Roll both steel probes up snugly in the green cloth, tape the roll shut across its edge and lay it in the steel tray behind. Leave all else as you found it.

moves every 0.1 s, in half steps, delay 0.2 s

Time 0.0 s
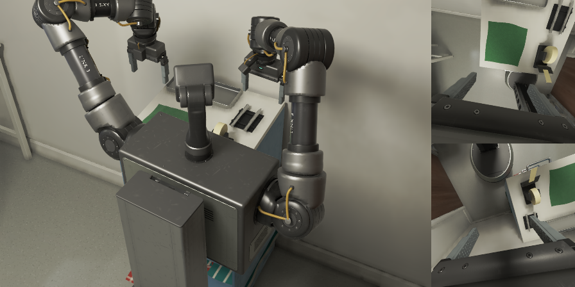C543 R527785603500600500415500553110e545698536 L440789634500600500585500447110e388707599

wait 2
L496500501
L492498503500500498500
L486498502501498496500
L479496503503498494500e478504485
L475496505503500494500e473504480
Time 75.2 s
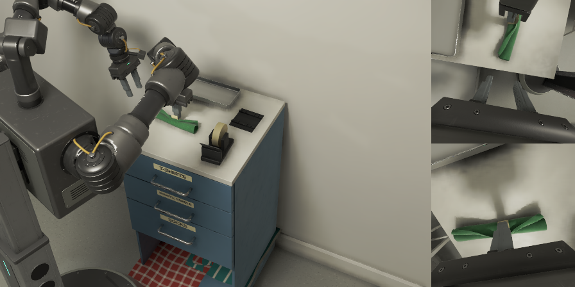C543 R457853658500600500587500451000e465758600 L419839677525596485450500413045e346749702

R495522493
R510520518
R519510535
R524506544
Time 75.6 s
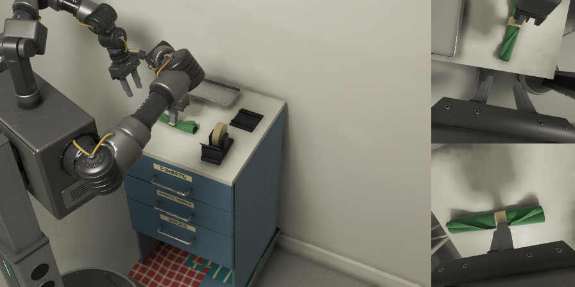C543 R454854652500600501587500451000e469758598 L419838676525596485450500413045e346749702

R524504542
R514492526
R503482505
R491482479
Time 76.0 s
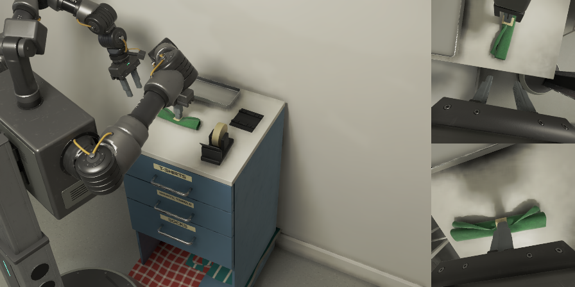C543 R458855659500600500587501451000e463761602 L419838676525596486450500413045e346749702

R481492461
R484510469
R495522491
R508520517
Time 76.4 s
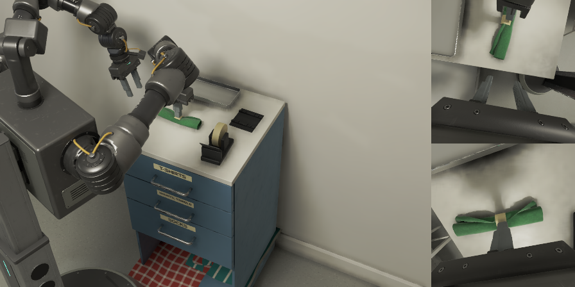C543 R457852659500600500587500451000e466758600 L419838676525596485450500413045e346749702

R519510537
R524506544
R522504542
R514492526
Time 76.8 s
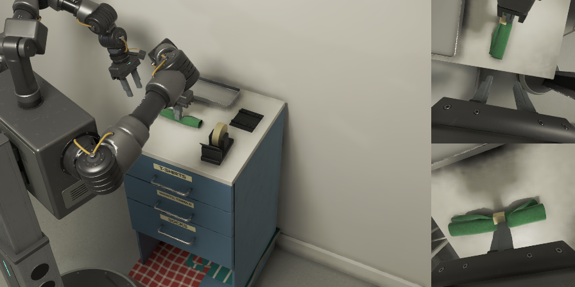C543 R457855658500600500587500451000e464761601 L419838676525596485450500413045e346749702

R503482507
R489482480
R479492461
R484510469
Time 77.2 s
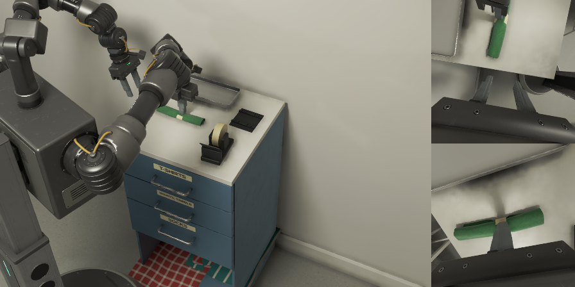C543 R461853665500600500587500451000e459763605 L419839676525596485450500413045e346749702

R495522491
R510522518
R519510537498500500500
R524506544
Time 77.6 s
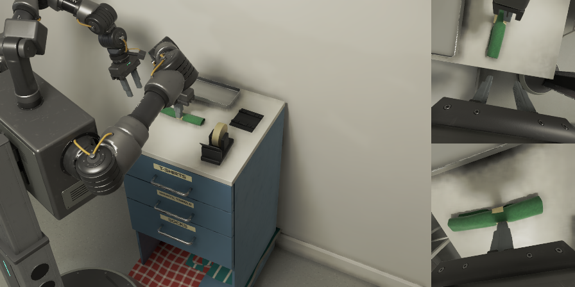C543 R458855660500600501587501451000e464761602 L419838676525596486450500413045e346749702

R522504542
R513492524
R499480504
R499480496 L500498498
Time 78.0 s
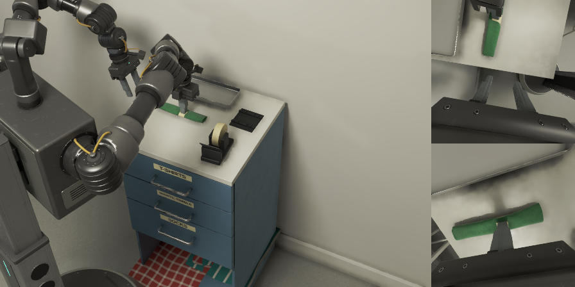C543 R462855668500600500587500451000e454767607 L419838676525596485450500413045e346749702

hold
hold
hold
hold
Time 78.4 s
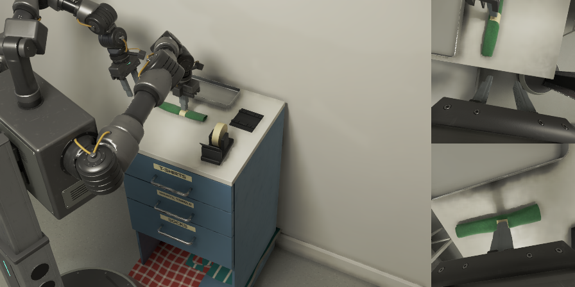C543 R462852668500600500587500451000e454765607 L419838676525596485450500413045e346749702

hold
R495486493
R493476491
R495480493
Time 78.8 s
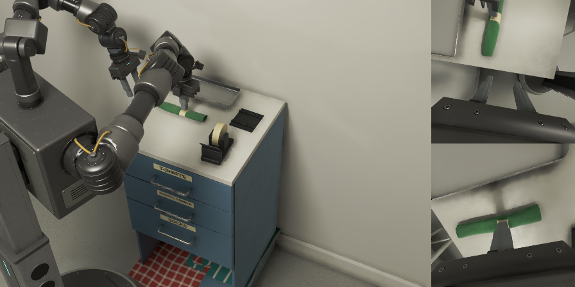C543 R462852668500600500587500451000e454765607 L419838676525596485450500413045e346749702

R496492497
hold
hold
R502500498
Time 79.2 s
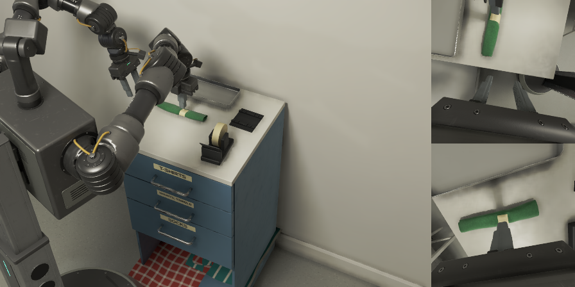C543 R461849667500600500587500451000e455762606 L419838676525596485450500413045e346749702

hold
hold
hold
R528476472 L535508495503498507500
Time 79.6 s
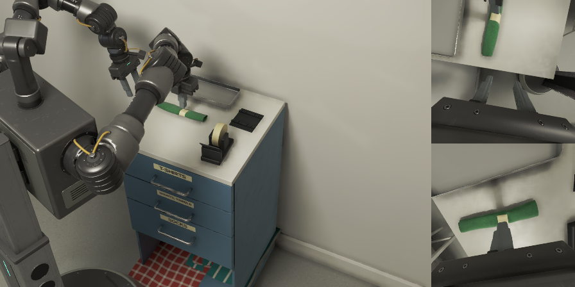C543 R462849667500600500587500451000e455762606 L419838676525596485450500413045e346749702

R557452441 L570516490508500513500
R571440423 L591518485512500518500
R566440416 L591518483511500520500e629496444
R549438412 L585518486512500518500e624500435
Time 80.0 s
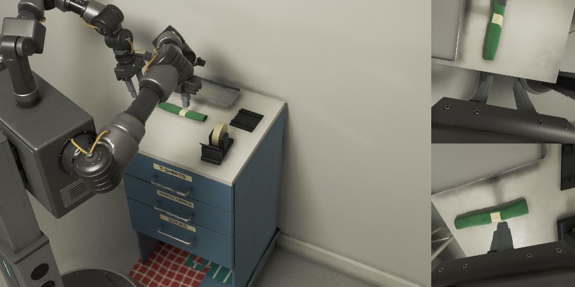C543 R466844662500600500587499451000e464756601 L425840676521597488451500413045e356749699

R533436408 L580518489510500516500e620506426
R528438405 L578518491510500516500
R529444409 L576520489510500516500
R521466440 L569528486508500511500
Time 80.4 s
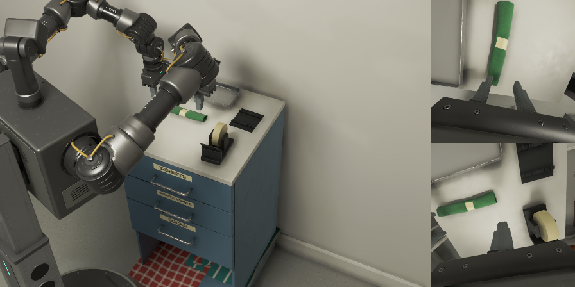C543 R477833646500600500587500450000e481743584 L442843673509599494450500413045e382749686

R509488477e507484481 L552536487
R498498500 L525542495
L503540505
L497538504
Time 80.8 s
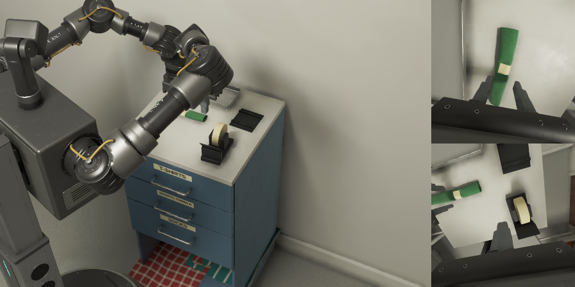C543 R483824630500600501587501451000e488736571 L458850669499600500450499413045e400756670

L500534498
L502522498
hold
hold
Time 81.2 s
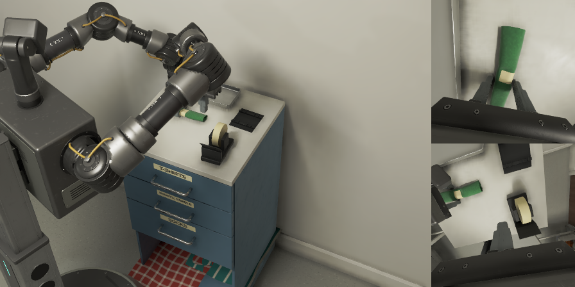C543 R481824631500600500587500451000e488736572 L458857670500600500451500413045e402762670

hold
hold
hold
L500502500500500500497
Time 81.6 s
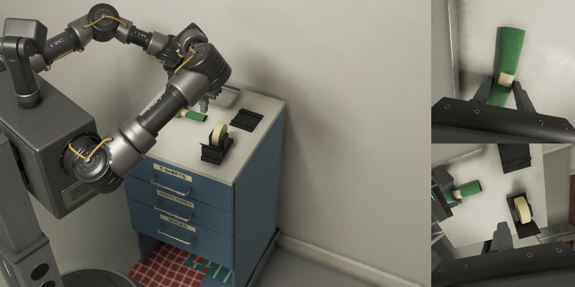C543 R482824631500600500587500451000e488736572 L459858670500600500450500413045e402762670

hold
L500502502500500500497
hold
L498502500500500500497
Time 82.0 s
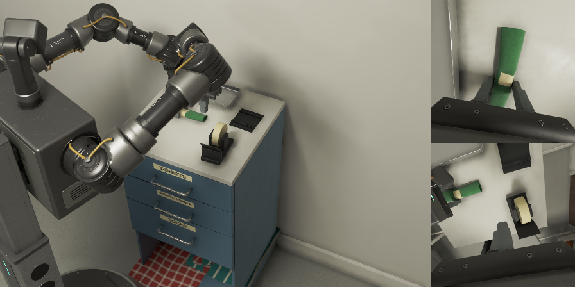C543 R482824631500600500587500451000e488736572 L459858670500600500450500413042e402762670

hold
L498502500500500500497
hold
L500502500500500500497
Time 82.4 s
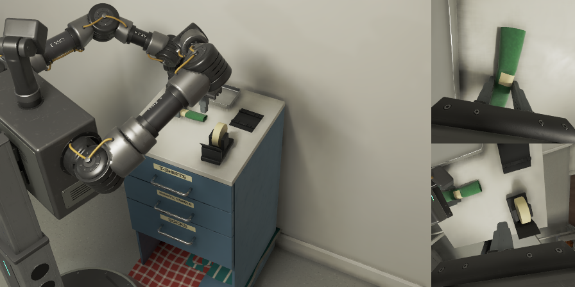C543 R482824631500600500587500451000e488736572 L459858670500600500450500413036e402762670

hold
L500502502500500500497
hold
L500502502500500500497
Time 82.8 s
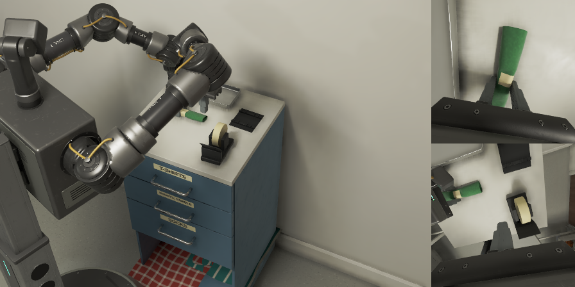C543 R482824631500600500587500451000e488736572 L459858670500600500450500413030e402762670

hold
L500502500500500500497
hold
hold
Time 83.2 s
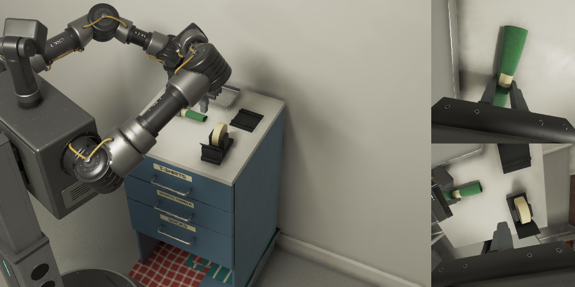C543 R482824631500600500587500451000e488736572 L459858670500600500450500413027e402762670

L500494500
L500482502
L503462508500498500497
L508448515
L516448527504500499500
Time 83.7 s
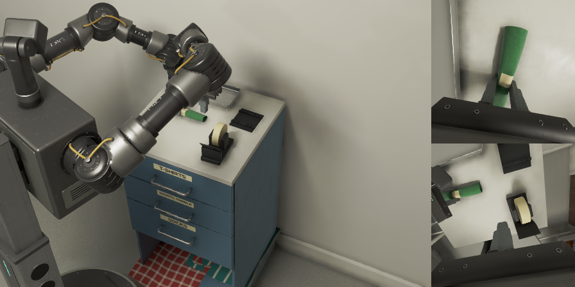C543 R482824631500600500587500451000e488736572 L459857670500600500450500413026e402761670

L523458538508500497500
R500500500 L533474555513498494500
L542488571518498490500
L545498581522498487500e521536483
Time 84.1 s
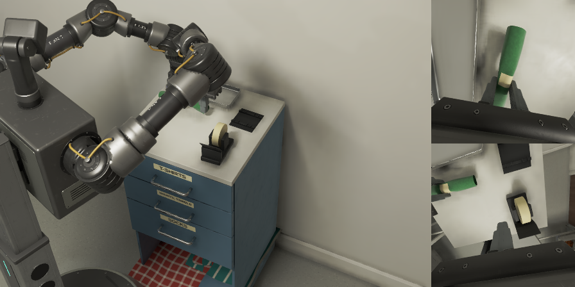C543 R482824631500600500587500451000e488736572 L461848674501600502451502413026e402756668

L547500581524498487500e523548479
L542504577522496489500e526550475
L539508570522496489500e527550469
L526522546513498492500
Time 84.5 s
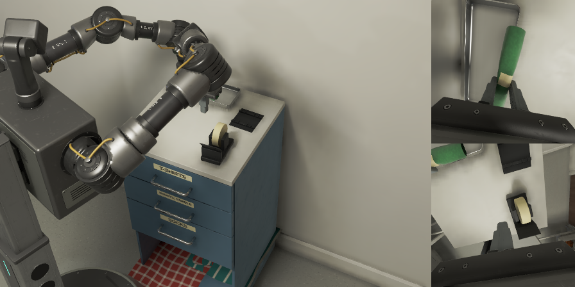C543 R482824631500600500587500451000e488736572 L471846691509598516453519414026e407763664

L513538522
L502536502500500500500
L495522491495500503500
L494512487493500503500
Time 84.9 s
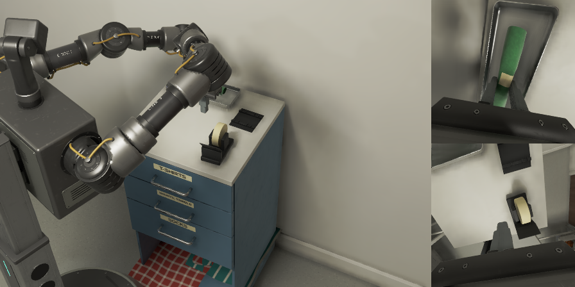C543 R482824631500600500587500451000e488736572 L477851701513596526456529415026e411773658

L494512485493500503500
hold
hold
hold
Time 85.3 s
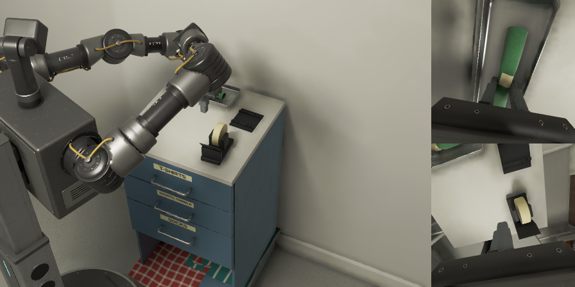C543 R482824631500600500587500451000e488736572 L476855700512597522455525414026e412777656

hold
L500492500500500500514
L498484498
L497466493
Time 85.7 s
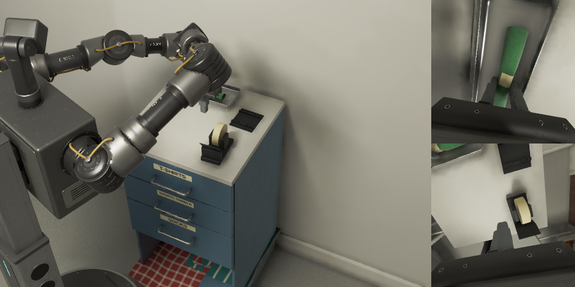C543 R482824631500600500587500451000e488736572 L476856699511597521455524414026e412777656

L493450491
L488440486
L482436483
L471432480
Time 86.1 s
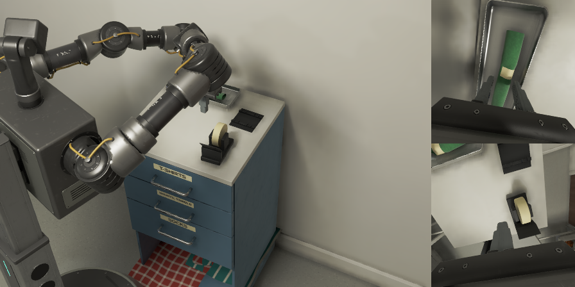C543 R482824631500600500587500451000e488736572 L475848698511597521455524414040e411771658

L459430478
L451428477
L449432477e449426533
L466456483e468444514
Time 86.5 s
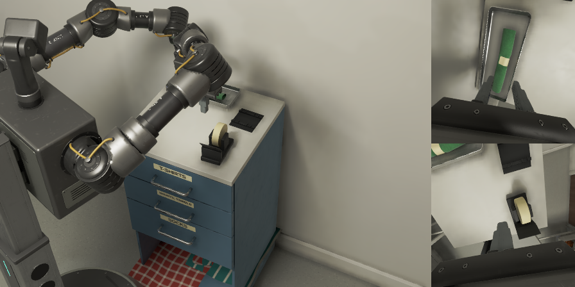C543 R482824631500600500587500451000e488736572 L468833693511597522455525414040e403756668

L483482492e486470502
L496498497
hold
L500500500
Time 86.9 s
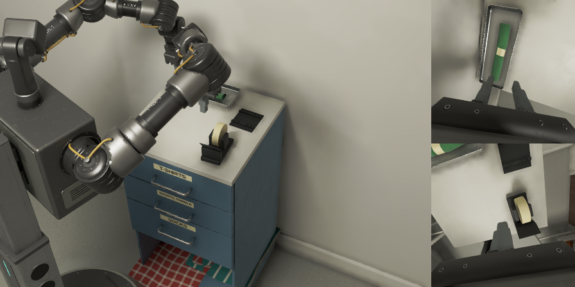C543 R482824631500600500587500451000e488736572 L462825691511597522455524414040e395745672

hold
hold
hold
hold
